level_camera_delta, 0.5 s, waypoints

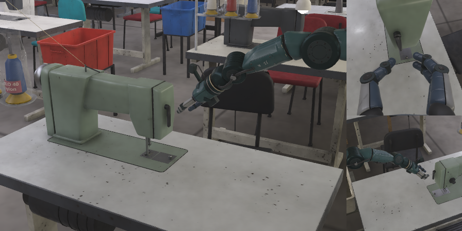R 32 487 1249, -57 67 46, 63 0 78, 30, tips 0 -22 122, 10 22 123, -10 22 123. Camera 685, 0 38 93, 100 1 0

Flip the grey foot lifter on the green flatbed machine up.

R475533510500500500501t500500500i500500500m500500500
